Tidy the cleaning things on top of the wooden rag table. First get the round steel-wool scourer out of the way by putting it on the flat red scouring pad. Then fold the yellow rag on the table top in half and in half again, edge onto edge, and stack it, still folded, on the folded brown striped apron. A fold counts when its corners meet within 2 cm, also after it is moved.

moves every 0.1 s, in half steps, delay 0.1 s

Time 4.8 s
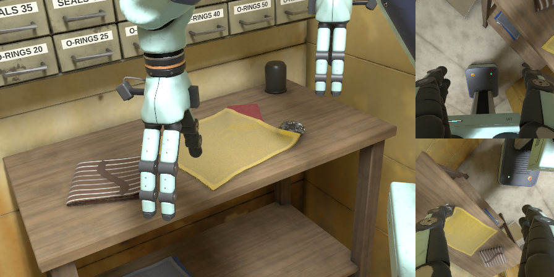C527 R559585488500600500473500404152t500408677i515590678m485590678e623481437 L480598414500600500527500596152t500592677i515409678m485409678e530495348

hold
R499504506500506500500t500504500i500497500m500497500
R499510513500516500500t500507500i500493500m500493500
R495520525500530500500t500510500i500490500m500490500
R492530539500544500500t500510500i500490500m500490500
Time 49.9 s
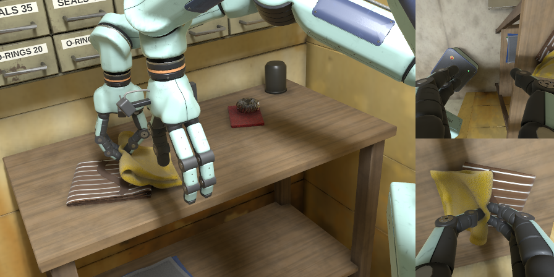C527 R437631499489599506402491482003t500489674i515514677m485515677e531542479 L479603424500600500450500587109t500567677i515435679m485435678e541501369

R445518493504504507500
R444518492503504508500i500490496
R447516492503504508500t500511495
R450516493503504505500
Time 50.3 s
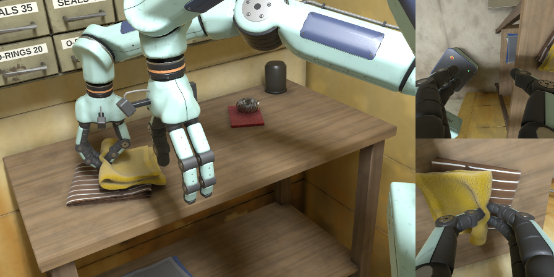C527 R423635497485598509402486485003t500489674i515514677m485514677e520554471 L479603424500600500450500587109t500567677i515435679m485435678e541501369

R461512495502502503500m500490496
R476508497502502503500
R488502501
R496500501
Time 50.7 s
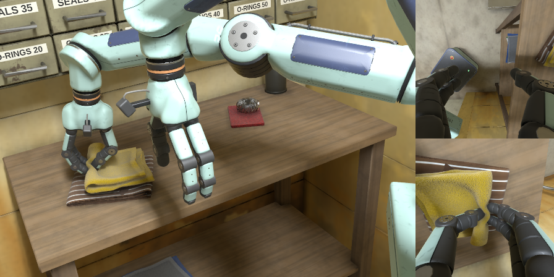C527 R418637497483598511402485486003t500489674i515514677m485514677e514563465 L479603424500600500450500587109t500567677i515435679m485435678e540501369

hold
hold
hold
R497500499499500503500
R494500499
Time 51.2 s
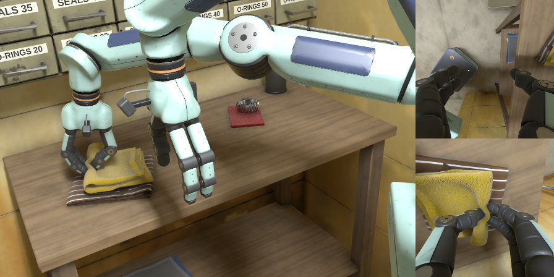C527 R417637497483598511402484486003t500489674i515514677m485514677e515562465 L479603424500600500450500587109t500567677i515435679m485435678e540501369

R492502498502500503500
R488502496503500505500
R489502498
R493500500t500510496
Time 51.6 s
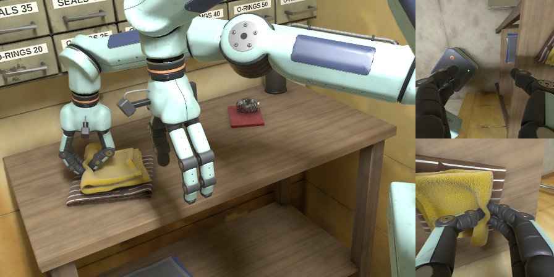C527 R415637496480597512403482485003t500489674i515514677m485514677e514562465 L479603424500600500450500587109t500567677i515435679m485435678e540501369

R496502501499500503500t500504498i500496498m500495498
Rt500492501i500506500m500505500
Rt500484502i500513501m500512501
Rt500483502i500513501m500513501
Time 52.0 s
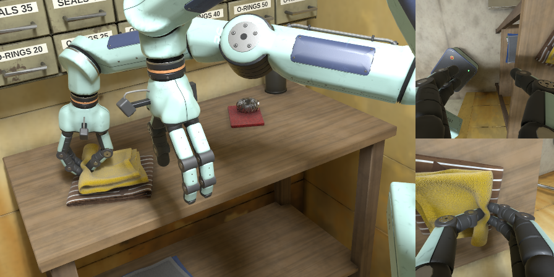C527 R414637496479597512403481485009t500485675i515517677m485517677e515562465 L479603424500600500450500587109t500567677i515435679m485435678e540501369

Rt500485502
Rt500489501m500504500
Rt500491501i500501500
R500500500t500492501i500501500m500501500
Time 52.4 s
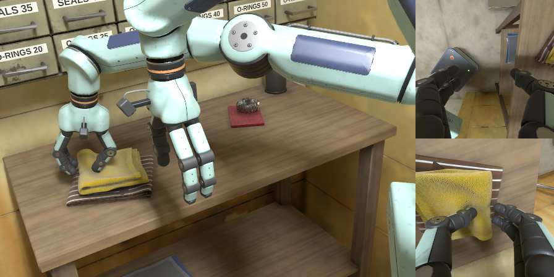C527 R414637496479597512403480485034t500471676i515528678m485528678e515562465 L479603424500600500450500587109t500567677i515435679m485435678e540501369

R502490499t500491501i500503500m500503500
R508478497
R518460498501500497500
R529450500499498496500t500499500i500498500m500498500
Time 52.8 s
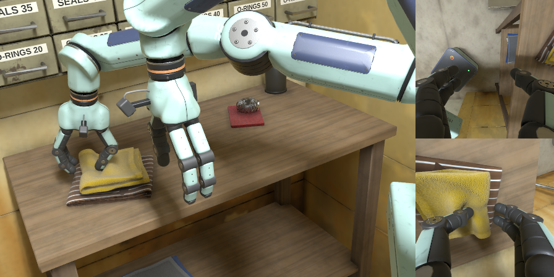C527 R415634496479597512403481485045t500462677i515530678m485530678e516557466 L479603424500600500450500587109t500567677i515435679m485435678e540501369

R545452506496494491500t500505500i500497500
R563464516496490486500
R571476520495490482500t500505500
R571484520495490482500t500506500e529476529
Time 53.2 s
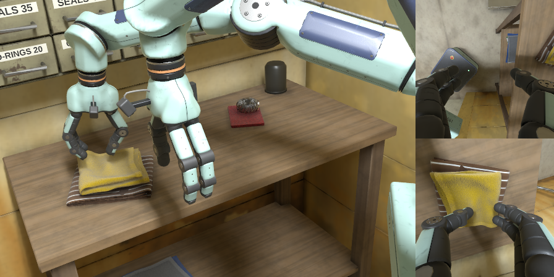C527 R427625498486599509403488481040t500466677i515528678m485528678e523546472 L479603424500600500450500587109t500567677i515435679m485435678e540501369

R556490516496492486500t500503499i500498499m500498499
R537494512496494491500t500506499i500495499m500495499
R517498503498498494500t500501500i500501500m500499500
Ri500502500m500501500
